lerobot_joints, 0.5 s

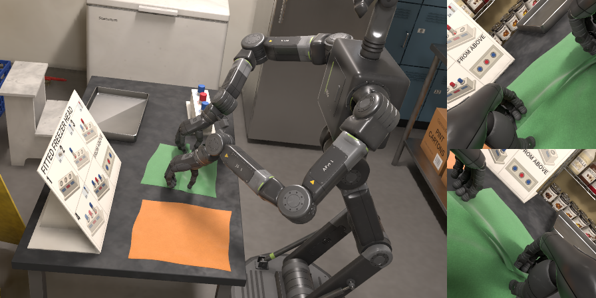R joints 70 34 -101 99 -152 57 -102, 497 -95 17, 5 1 -100, 98 18 5, 18, tips 15 23 125, 21 55 125, 4 58 125, -12 58 122, -28 60 109. L joints 37 27 -52 94 23 -65 36, 516 95 16, 4 -1 -100, -96 27 -4, 36, tips 14 -14 124, 21 -68 125, 4 -63 125, -13 -64 122, -28 -65 109. Torso joints 389. Base. Camera 566 1407 1033, -11 -83 -55, -99 4 14
{"right_j1.pos": 69.9, "right_j2.pos": 34.2, "right_j3.pos": -100.9, "right_j4.pos": 99.2, "right_j5.pos": -152.4, "right_j6.pos": 56.6, "right_j7.pos": -101.5, "right_grip.pos": 19, "right_thumb_x.pos": 15.0, "right_thumb_y.pos": 22.7, "right_thumb_z.pos": 124.6, "right_index_x.pos": 20.8, "right_index_y.pos": 54.6, "right_index_z.pos": 125.4, "right_middle_x.pos": 3.8, "right_middle_y.pos": 57.6, "right_middle_z.pos": 125.3, "right_ring_x.pos": -12.2, "right_ring_y.pos": 58.5, "right_ring_z.pos": 121.6, "right_little_x.pos": -27.7, "right_little_y.pos": 60.1, "right_little_z.pos": 109.4, "left_j1.pos": 37.1, "left_j2.pos": 26.6, "left_j3.pos": -52.1, "left_j4.pos": 94.4, "left_j5.pos": 22.6, "left_j6.pos": -65.5, "left_j7.pos": 36.2, "left_grip.pos": 38, "left_thumb_x.pos": 13.9, "left_thumb_y.pos": -14.3, "left_thumb_z.pos": 124.1, "left_index_x.pos": 20.9, "left_index_y.pos": -67.7, "left_index_z.pos": 124.9, "left_middle_x.pos": 4.4, "left_middle_y.pos": -63.4, "left_middle_z.pos": 125.2, "left_ring_x.pos": -12.6, "left_ring_y.pos": -63.9, "left_ring_z.pos": 121.6, "left_little_x.pos": -27.8, "left_little_y.pos": -65.4, "left_little_z.pos": 109.1, "t1.pos": 388.5, "forward.pos": 0.0, "left.pos": 0.0, "turn_left.pos": 0.0}

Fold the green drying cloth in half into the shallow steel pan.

{"right_j1.pos": 69.1, "right_j2.pos": 34.4, "right_j3.pos": -100.9, "right_j4.pos": 99.3, "right_j5.pos": -154.8, "right_j6.pos": 56.3, "right_j7.pos": -100.4, "right_grip.pos": 0, "right_thumb_x.pos": 15.3, "right_thumb_y.pos": 25.1, "right_thumb_z.pos": 123.9, "right_index_x.pos": 20.9, "right_index_y.pos": 46.3, "right_index_z.pos": 124.2, "right_middle_x.pos": 3.8, "right_middle_y.pos": 47.9, "right_middle_z.pos": 125.4, "right_ring_x.pos": -12.3, "right_ring_y.pos": 48.8, "right_ring_z.pos": 121.7, "right_little_x.pos": -28.0, "right_little_y.pos": 48.6, "right_little_z.pos": 109.5, "left_j1.pos": 36.3, "left_j2.pos": 26.9, "left_j3.pos": -52.2, "left_j4.pos": 94.9, "left_j5.pos": 21.2, "left_j6.pos": -64.3, "left_j7.pos": 36.7, "left_grip.pos": 29, "left_thumb_x.pos": 15.1, "left_thumb_y.pos": -15.3, "left_thumb_z.pos": 124.2, "left_index_x.pos": 20.8, "left_index_y.pos": -62.0, "left_index_z.pos": 124.9, "left_middle_x.pos": 4.4, "left_middle_y.pos": -53.7, "left_middle_z.pos": 125.2, "left_ring_x.pos": -12.6, "left_ring_y.pos": -54.2, "left_ring_z.pos": 121.7, "left_little_x.pos": -27.9, "left_little_y.pos": -55.7, "left_little_z.pos": 109.1, "t1.pos": 388.4, "forward.pos": 0.0, "left.pos": -0.1, "turn_left.pos": 0.0}
